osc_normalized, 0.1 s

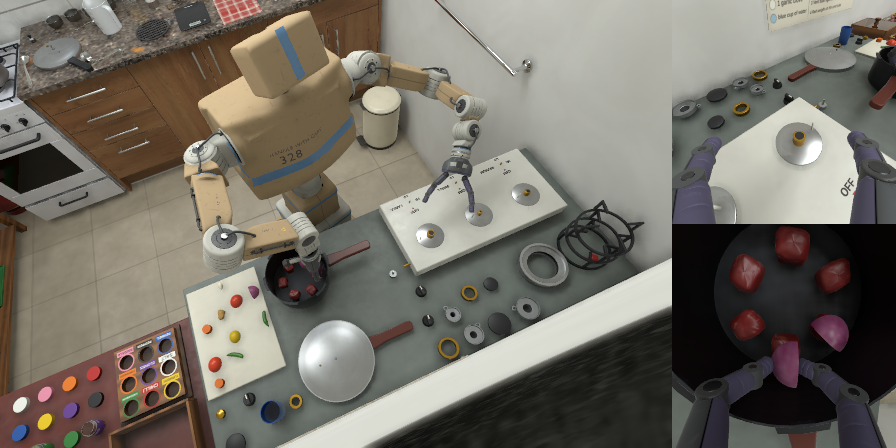R 337 -189 872, -1 0 -100, -92 40 1, 20, tips 0 -18 146, 0 18 146. L 472 272 983, 49 -69 -53, -82 -58 0, 126, tips 0 75 146, 0 -74 147. Base. Camera 757 -307 1970, -41 22 -88, 61 79 -8

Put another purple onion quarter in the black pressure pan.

[-0.003, 0.000, -0.035, 0.000, 0.000, 0.000, 0.93, 0.000, 0.000, 0.000, 0.000, 0.000, 0.000, 0.000, 0.000, 0.000, 0.000, 0.000, 0.000, -1.00, 0.000, 0.000, 0.000, 0.000, 0.000, 0.000, 0.000, 0.000, 0.000]
